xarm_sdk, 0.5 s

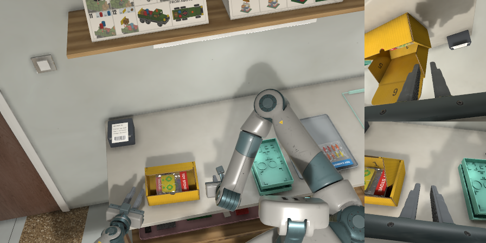R 534 -56 140, 71 -23 -67, -32 -95 -2, 24. L 609 261 156, 76 -54 -35, 60 79 8, 24. Base. Camera -237 334 1473, 63 -21 -75, -40 -91 -7
right.set_servo_cartesian([533.5, -55.7, 139.5, -178.6, -48.2, -19.9])
right.set_gripper_position(158)
left.set_servo_cartesian([609.3, 261.2, 155.9, 168.0, 68.8, 131.6])
left.set_gripper_position(158)
base.move(0.0, 0.0, 0.0)

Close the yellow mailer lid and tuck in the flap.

right.set_servo_cartesian([646.0, -95.4, 149.1, -179.7, -17.7, -18.6])
right.set_gripper_position(424)
left.set_servo_cartesian([625.1, 280.7, 202.7, 122.6, 67.3, 56.3])
left.set_gripper_position(291)
base.move(-0.1, 0.0, 0.0)
